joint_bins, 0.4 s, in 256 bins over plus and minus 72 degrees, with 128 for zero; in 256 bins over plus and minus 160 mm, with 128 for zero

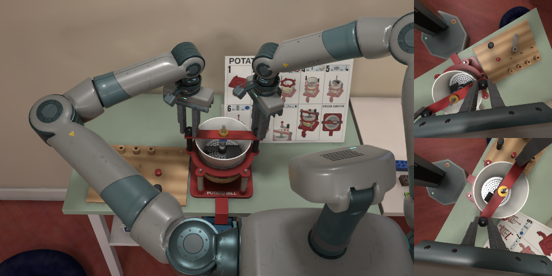R joints 135 -3 -128 97 -40 57 133, 518 78 210, 0 0 -100, 91 42 -1, 26. L joints 104 54 -88 118 103 -98 -134, 513 279 210, 0 0 -100, 33 94 0, 26. Torso joints 614. Base. Camera -299 214 1131, 65 1 -76, 3 -100 1

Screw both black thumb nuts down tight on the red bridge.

128 129 128 129 127 127 127 50 128 128 128 128 128 128 130 50 128 128 128 128
